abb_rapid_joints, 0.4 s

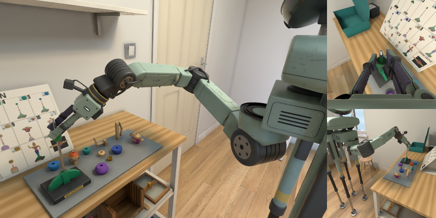R joints 38 105 -73 116 -97 57 39, 723 305 217, 49 58 -64, 76 -64 0, 24. Torso joints 606. Base. Camera 214 548 498, 48 -79 -39, -84 -54 5
MoveAbsJ [37.8,105.5,-72.6,115.5,-97.3,56.7,38.7], vmax, fine, tool0;
g_MoveTo 24.1;
Set_torso [605.8];
Set_base [0.0,0.0,0.0];

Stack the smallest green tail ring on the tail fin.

MoveAbsJ [38.1,99.9,-81.3,120.3,-109.2,52.5,43.9], vmax, fine, tool0;
g_MoveTo 14.6;
Set_base [-0.1,0.1,0.0];
